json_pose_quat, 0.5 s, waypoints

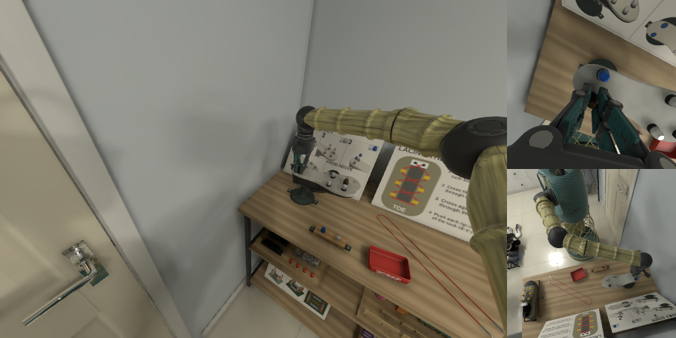R 900 82 177, 1 -1 -100, -16 -99 1, 13. Camera 134 30 672, 78 28 -56, 34 -94 0
{"arm": {"position": [0.900, 0.082, 0.177], "rotation": [0.004, 0.997, -0.083, 0.005], "gripper": 0.013}}

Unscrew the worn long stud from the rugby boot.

{"arm": {"position": [0.900, 0.080, 0.176], "rotation": [0.009, 0.952, 0.306, 0.000], "gripper": 0.000}}
